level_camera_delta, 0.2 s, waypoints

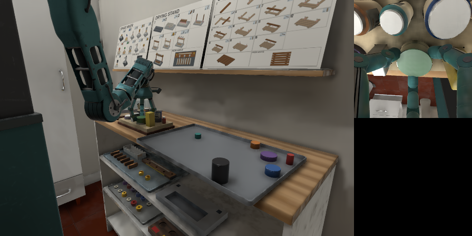R -167 230 905, -8 100 3, 18 5 -98, 48, tips 0 -30 151, 30 17 152, -29 16 151. Camera 287, 0 25 97, 100 1 0

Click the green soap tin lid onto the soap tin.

R500500500500500500485t500522490i471483485m528484485
